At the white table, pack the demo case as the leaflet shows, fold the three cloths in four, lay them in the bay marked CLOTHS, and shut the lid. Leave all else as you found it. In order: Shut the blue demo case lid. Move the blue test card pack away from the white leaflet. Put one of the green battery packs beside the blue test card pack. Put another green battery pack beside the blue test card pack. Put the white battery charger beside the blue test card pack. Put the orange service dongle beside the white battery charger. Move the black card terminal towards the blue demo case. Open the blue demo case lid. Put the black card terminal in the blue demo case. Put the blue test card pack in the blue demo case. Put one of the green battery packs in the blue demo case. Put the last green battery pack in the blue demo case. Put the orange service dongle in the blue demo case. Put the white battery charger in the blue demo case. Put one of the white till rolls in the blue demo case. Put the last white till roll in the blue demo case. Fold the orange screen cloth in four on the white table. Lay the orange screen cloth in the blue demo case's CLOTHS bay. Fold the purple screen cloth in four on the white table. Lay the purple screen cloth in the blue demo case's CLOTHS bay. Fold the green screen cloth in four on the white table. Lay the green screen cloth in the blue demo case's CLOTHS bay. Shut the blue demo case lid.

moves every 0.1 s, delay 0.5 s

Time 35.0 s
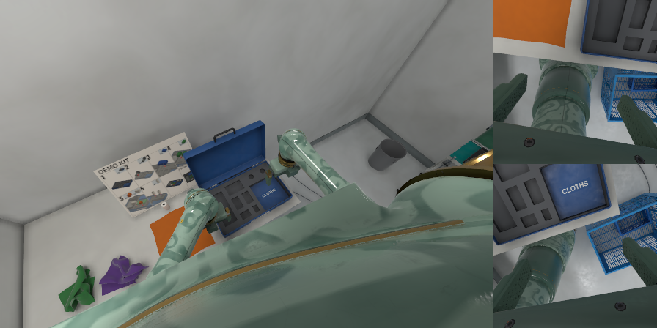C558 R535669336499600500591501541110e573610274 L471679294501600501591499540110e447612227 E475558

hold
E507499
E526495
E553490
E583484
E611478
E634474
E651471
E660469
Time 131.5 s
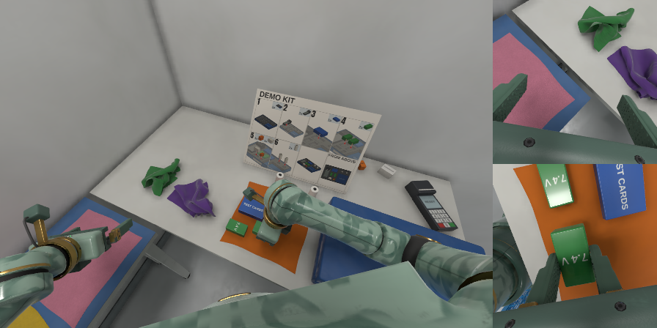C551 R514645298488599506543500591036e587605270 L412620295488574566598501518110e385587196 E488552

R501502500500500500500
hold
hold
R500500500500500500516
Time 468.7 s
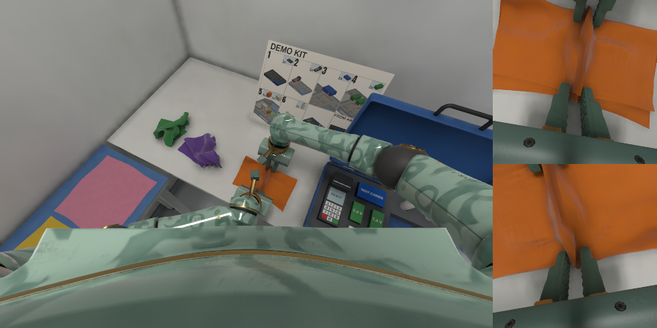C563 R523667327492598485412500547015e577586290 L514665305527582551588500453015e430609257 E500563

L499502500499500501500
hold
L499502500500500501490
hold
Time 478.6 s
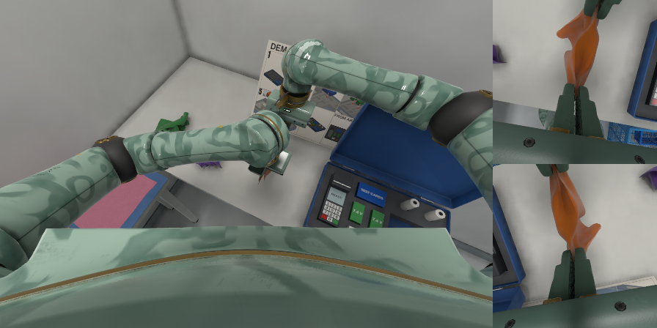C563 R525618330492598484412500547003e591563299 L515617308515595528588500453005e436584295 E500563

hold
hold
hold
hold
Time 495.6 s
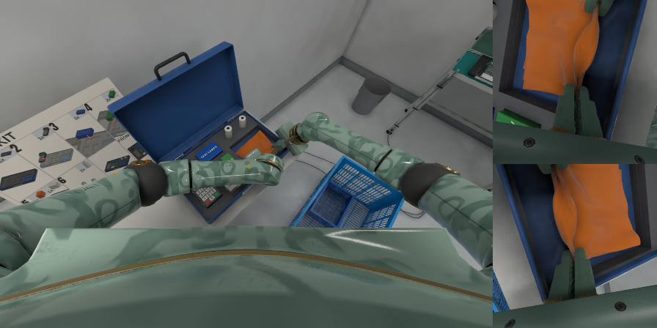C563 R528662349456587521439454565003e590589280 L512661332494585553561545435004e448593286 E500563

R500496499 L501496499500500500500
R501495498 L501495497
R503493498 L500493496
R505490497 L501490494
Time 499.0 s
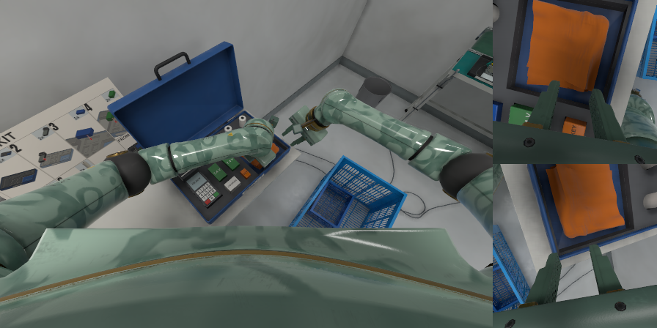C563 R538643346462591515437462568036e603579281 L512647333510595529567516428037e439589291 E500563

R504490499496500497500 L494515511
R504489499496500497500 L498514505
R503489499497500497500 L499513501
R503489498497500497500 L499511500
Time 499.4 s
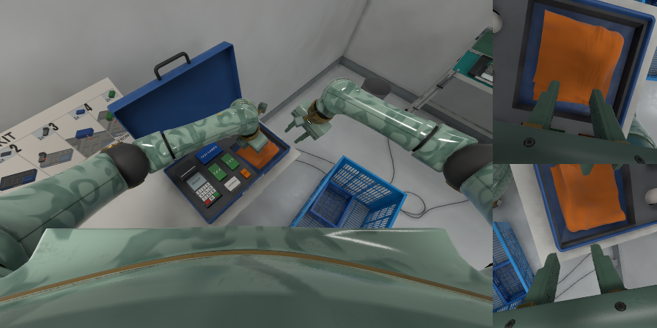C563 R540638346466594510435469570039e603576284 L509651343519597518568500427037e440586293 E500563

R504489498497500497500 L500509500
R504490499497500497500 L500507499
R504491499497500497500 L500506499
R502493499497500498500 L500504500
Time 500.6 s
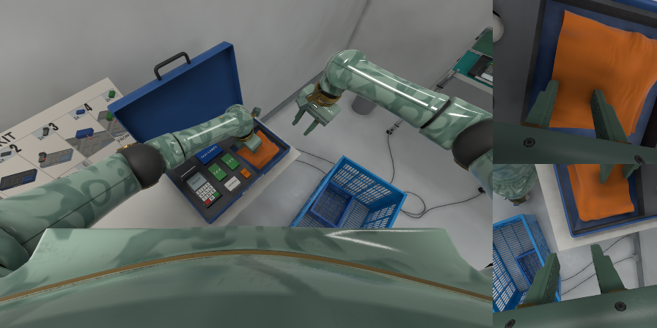C563 R544627345478597498432486572039e603568290 L507663350519597517568500427040e447587293 E500563

R500499500
L500499500
hold
hold
hold
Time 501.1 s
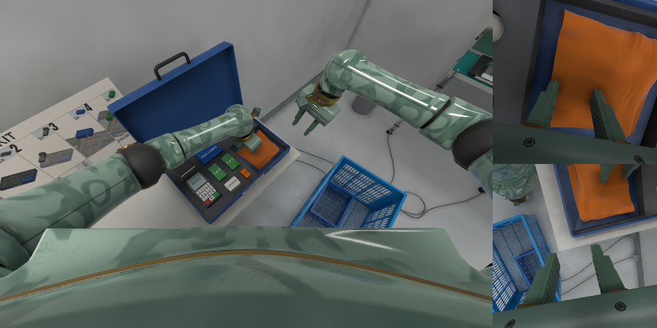C563 R544627345478597498432486572039e603568290 L507663350519597517568500427039e447587293 E500563

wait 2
L498500498
L497500497
L496499497
L496499497
L497500497
L497500496
L497500496
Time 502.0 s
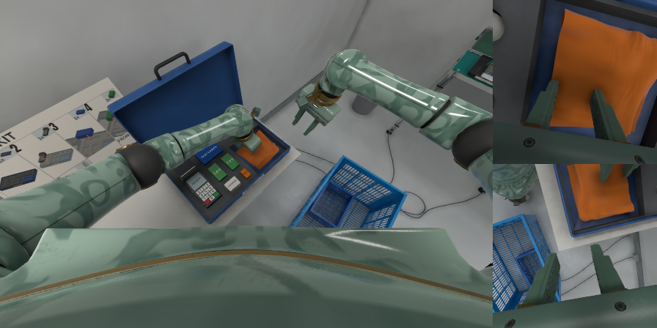C563 R544627345478597498432486572039e602568290 L506663349519597517568500427039e446587293 E500563

L496500497
hold
L500499499
L500494499
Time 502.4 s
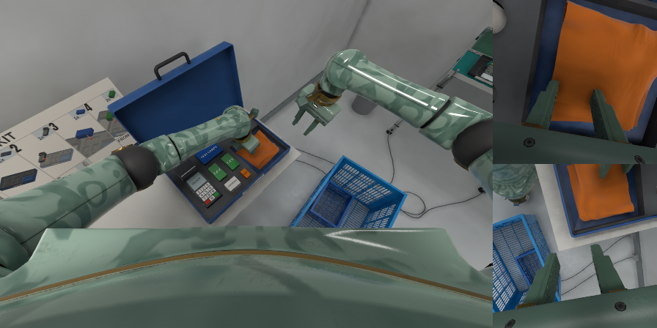C563 R544627345478597498432486572039e603568290 L505663348519597517568500427039e444588292 E500563

L500487499e492496504
L499478497e487494505
L498472494
L499481495
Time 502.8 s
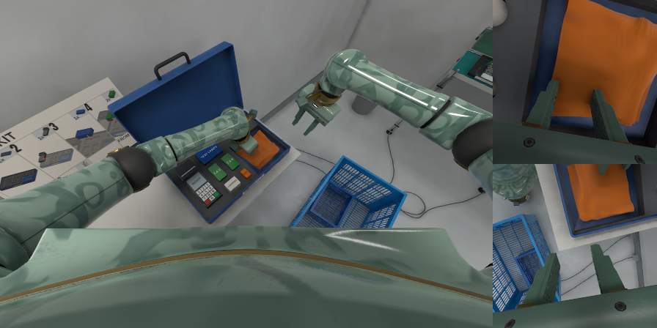C563 R544627345478597498432486572039e603568290 L504663347519597517568500427039e442588292 E500563

L500494498
hold
hold
hold
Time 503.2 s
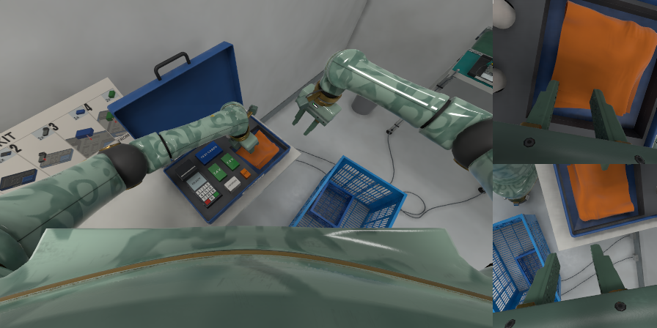C563 R544627345478597498432486572039e603568290 L504656346519597518568500427039e438587293 E500563

hold
L505509507
L510519513
L509520510
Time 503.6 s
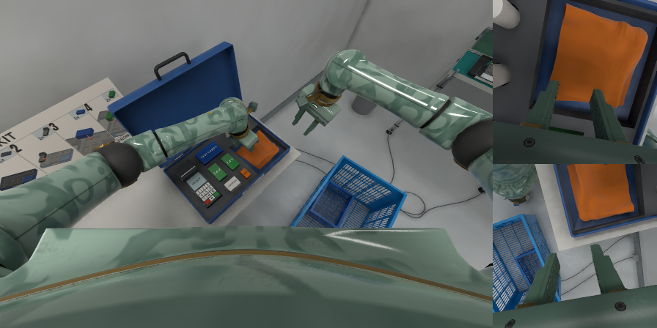C563 R544628345478597498432486572039e602568290 L503653345519597517568500427039e435586293 E500563

L505518505
L501514501
L500509500
L500506500
L501503500
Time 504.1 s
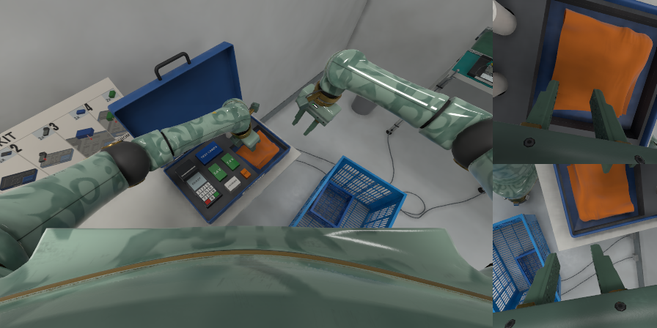C563 R544627345478598498432486572039e603568290 L506657348519597517568499427039e441586294 E500563

L500501499
L500501499
hold
hold
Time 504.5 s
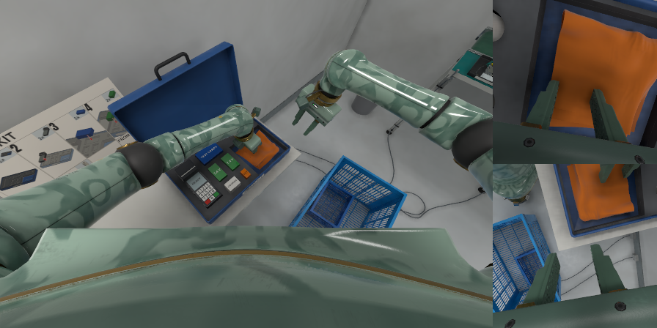C563 R544627345478597498432486572039e603568290 L507664350519597517568500427039e447586293 E500563

L499501498
L497501497
L496502496
L496501495
L495501495
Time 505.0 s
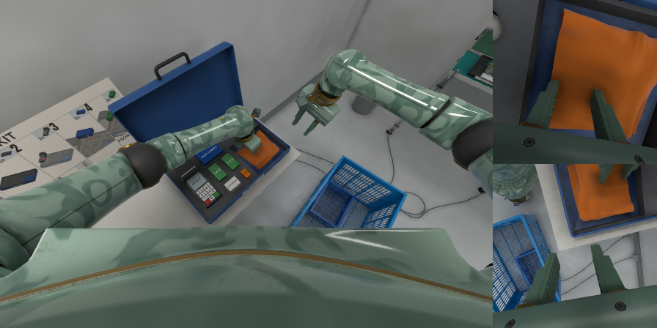C563 R544627345478597498432486572039e603568290 L507664350519597518568500427039e447586293 E500563

L495502496
L495502496
L495501495
hold
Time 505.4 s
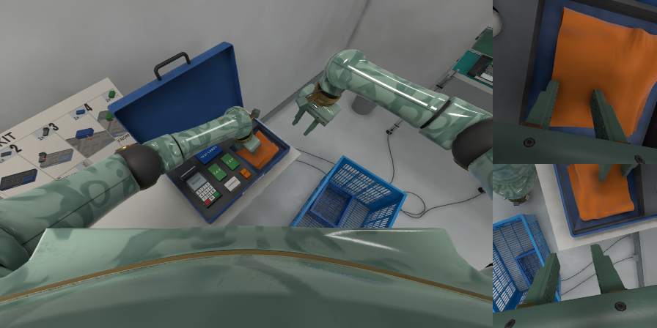C563 R544627345478597498432486572039e602568290 L506664349519597518568500427040e446587293 E500563

hold
hold
hold
R499498496499502499500 L498495498
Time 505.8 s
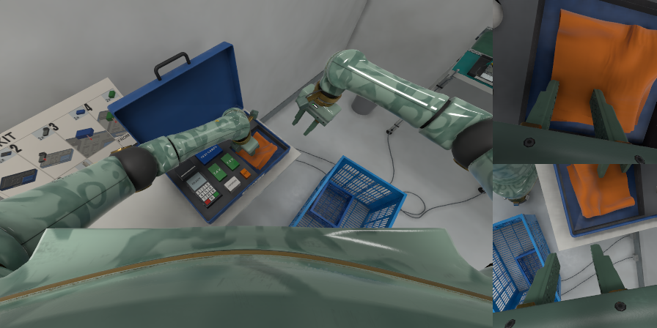C563 R544627345478597498432486572039e602568290 L505664348519596518568500427039e443588292 E500563

R498497492499504499500 L498487497500500501503
R497495487498507499500 L498475496
R496493481497510498500 L497465493
R495492478496512497500 L494461488
R495492478495513497500 L492461484499501500504e474491504
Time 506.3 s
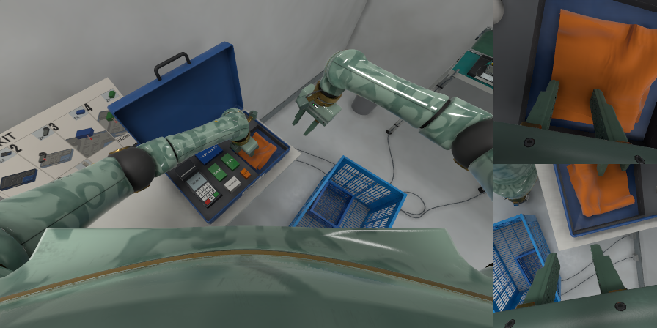C563 R544627345478598498433486573039e602568290 L504664347519597518568500427039e442588292 E500563

R494492478495513497500 L489465478499504501500
R495492477496513498500 L485470472498505502500
R495493478497513500500 L483473468497505502500
R494494479497513501500 L483474466497506503503
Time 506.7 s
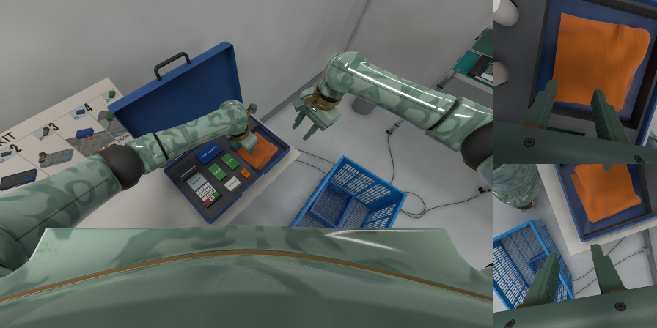C563 R543625338480598497442491581039e605567289 L503652344519597518568500427042e436587292 E500563

R494495480498513502500 L482474465497507503500
R494495481499513502500 L482475465498506503500
R495495481499513503500 L482477465498506502500
R495496481499513503500 L481479465498506502500
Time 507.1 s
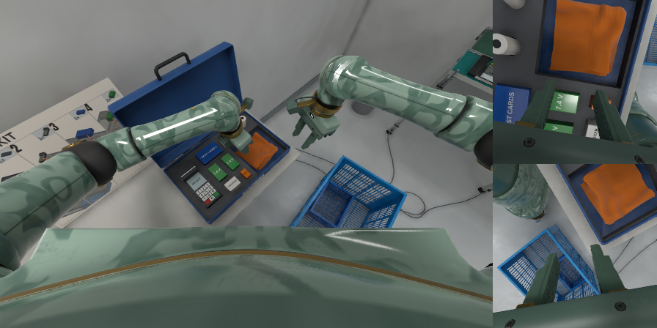C563 R541622328483598495460498592039e608564288 L497637334518597516564500423046e424584293 E500563

R495496481499513503500 L480481466498506501500
R495496483500512503500 L481484469499505501500
R496497488500509502500 L485488476499504501500
R498498492499505501500 L491493485
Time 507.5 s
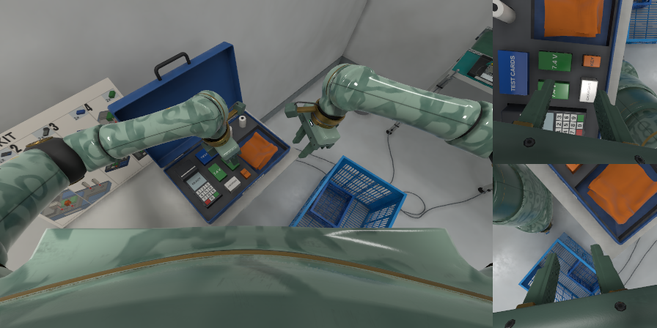C563 R538620321480598496477499597039e611563285 L490628321516598512557501418049e412580292 E500563

L496497492499501500500
R500500499 L499499497
R500500500500500500500
hold
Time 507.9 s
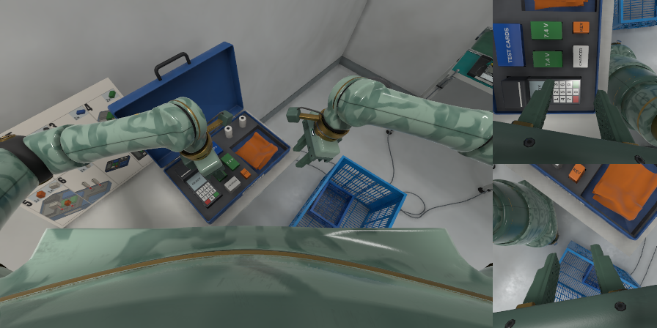C563 R536618312475597500499499600039e615563281 L480619305515598510550501413049e402575290 E500563

hold
hold
B500501503
B499503511
B498506522
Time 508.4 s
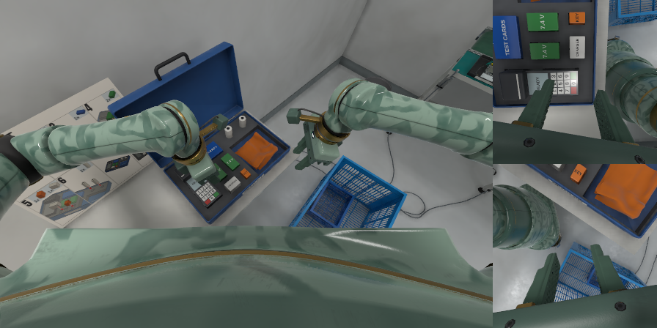C563 R535618311474597500502500600039e616563280 L478617302515598508548500412049e399574289 E500563

B497509533
B496512544
B496514553
B495516560
B494518566
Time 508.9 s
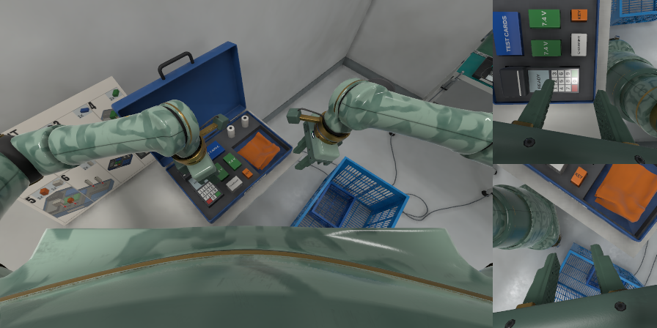C563 R535618311474597500502500600039e616563279 L478617302515599508548500412049e399574290 E500563

B493519572
B493520575
B493521577
B493520575
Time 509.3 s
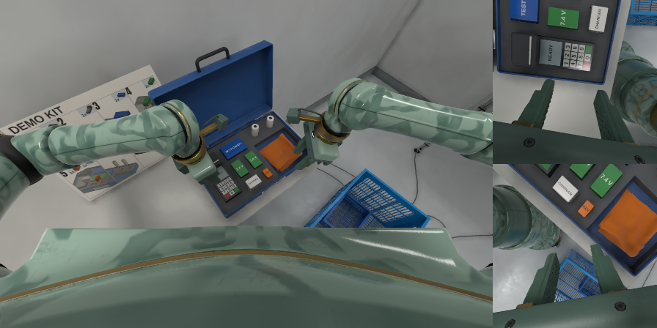C563 R535618311474597500502500600039e618563278 L478617302515598508548500412049e401574292 E500563

B493519572
B493518568
B494517562
B495515555
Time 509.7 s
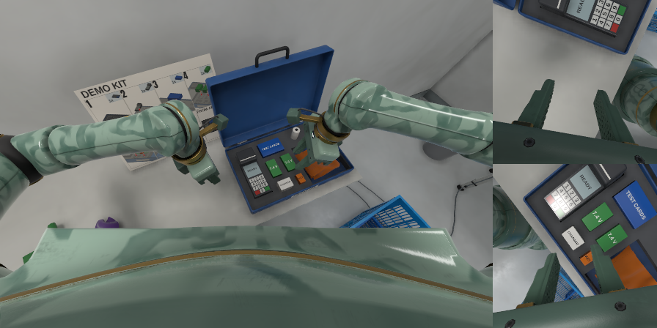C563 R535618311474597500502500600039e618563277 L478617302515598508548500412049e402574292 E500563

B496513547
B497510537
B498507525
B499504514
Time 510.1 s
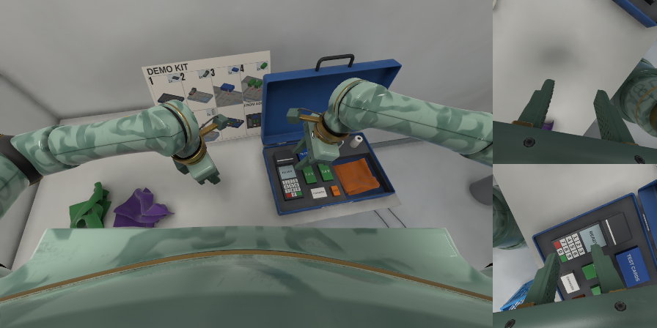C563 R535618311474597500502500600039e618563278 L479617302515598508548500412049e401574292 E500563

hold
hold
hold
hold
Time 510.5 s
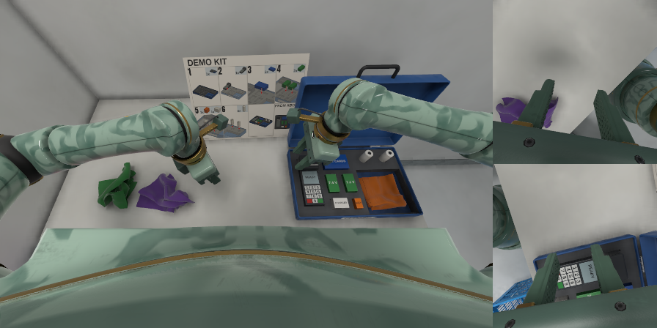C563 R535618311474597500502500600039e617563279 L479617302515598508548500412049e400574290 E500563

hold
R495502499500500501500 L495500501501502499500
R490504497500500503500 L488500502501504498500
R481508495500500506500 L478500503502506495500
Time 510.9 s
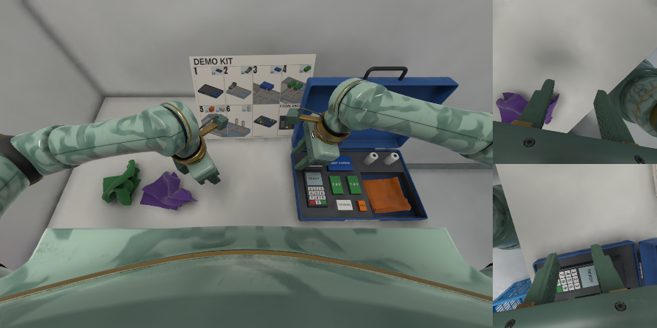C563 R535618311474597500502500600039e615563280 L478617302515598508548500412049e399574289 E500563

R473511494500500508500 L469499504503508493497
R468513493500500509500 L464500505503510492500
R467515493501500509500 L462500506503511492497
R467516492501500510500 L464501507503511492500
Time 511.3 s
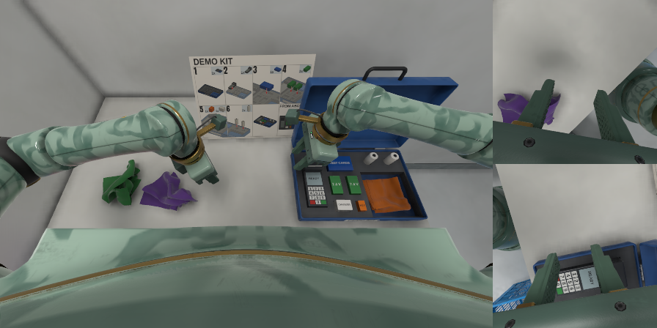C563 R534618311473596500502500600039e615564280 L477618303516598509547500411049e397574288 E500563

R465516492500500510500 L466501506503511492500
R465517492500500509500 L470502506502509493500
R464519492500500509500 L473503507501508493500
R463520491500500509500 L476503507501509493500
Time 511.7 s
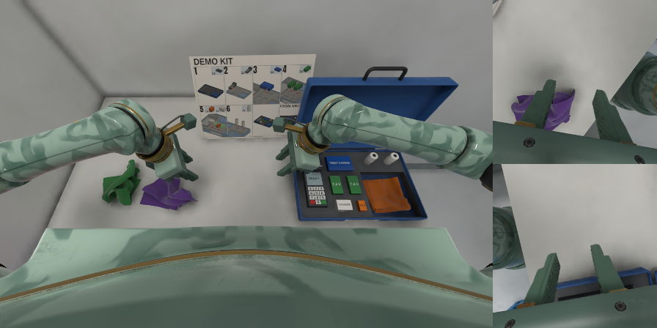C563 R522624308461592500502500600039e611570281 L463618305528595509535499406045e383570275 E500563

R463520491501500509500 L477503506501509494500
R464520491501500509500 L477503506502508494500
R464520491500500509500 L477504505501507493500
R466519492500500509500 L479503505501507493500
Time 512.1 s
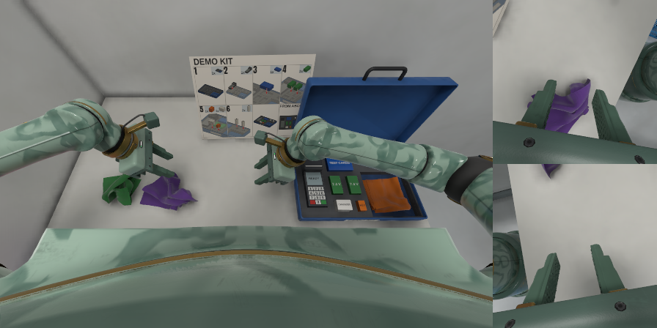C563 R506631305449586501502500600039e604580279 L449618308541591507520499402045e371561261 E500563

R469517493500500508500 L481502505501507494500
R478512495501500505500 L487501504501505496500
R487508496501500503500 L491501502501503498500
R495503498500501502500 L496501500
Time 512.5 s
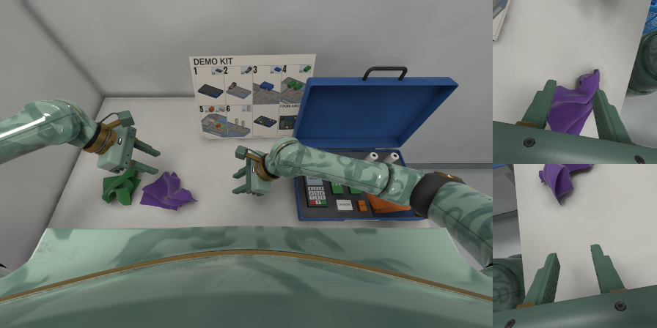C563 R490640301438578501501500600039e593591276 L439620312550586503508499400045e367556255 E500563

hold
hold
hold
R500500500
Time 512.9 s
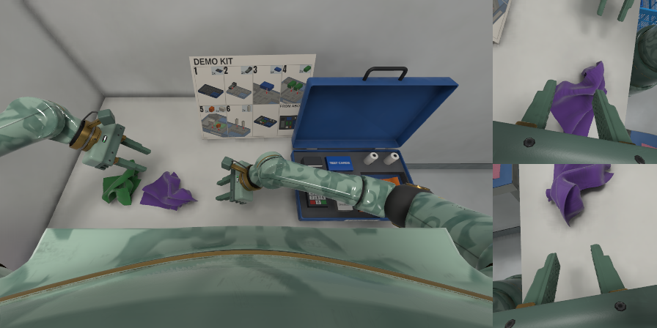C563 R478647299431572501501500600039e584597273 L432621314557582500500500400045e366554253 E500563

hold
R498502499
R495506499500499500500
R489512497500498499493
R484518496500498499500
R480521495500498499493
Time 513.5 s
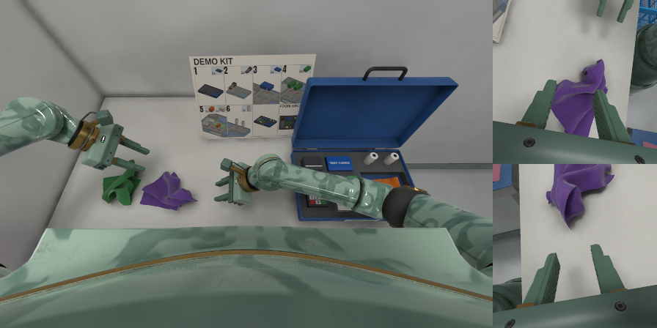C563 R477648299429571501502500600039e583598272 L431621314557582499499500400045e366554253 E500563

R480520496
R483516498
R487511499
R491507499
